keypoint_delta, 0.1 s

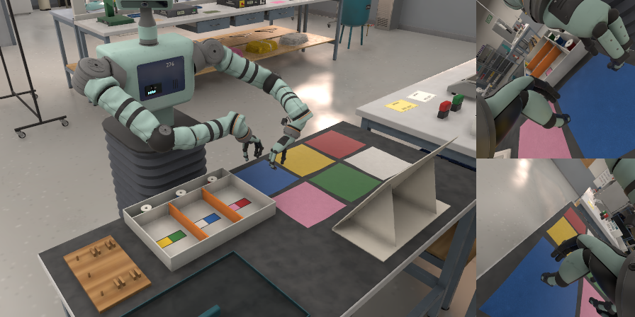R 51 783 1379, 0 100 -1, 77 0 64, 35, tips 12 16 104, 18 63 105, 4 63 105. L 147 772 1302, 0 100 0, 74 0 67, 35, tips 13 -16 104, 18 -63 105, 4 -63 105. Base. Camera 856, 0 50 87, 100 0 0

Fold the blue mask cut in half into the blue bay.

R502505506496499497503499503t501499500i500500500m500500500 L496511491504500503496499498t500501500i500500500m500500500 B500500500
